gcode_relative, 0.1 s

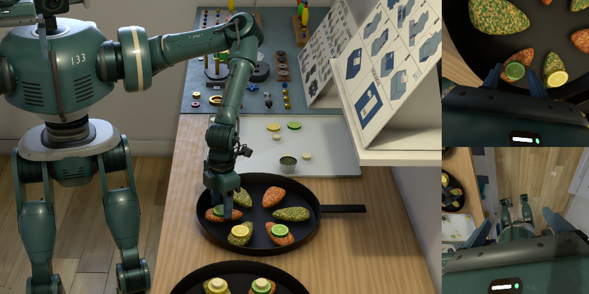R 346 -67 475, 0 0 -100, 0 -100 0, 110. L 417 368 40, 1 0 -100, 97 25 1, 54. Base. Camera 1650 70 1014, -82 20 -53, 24 97 -1

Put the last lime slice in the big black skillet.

T2 G91 G1 X-0.8 Y0.3 Z3.9
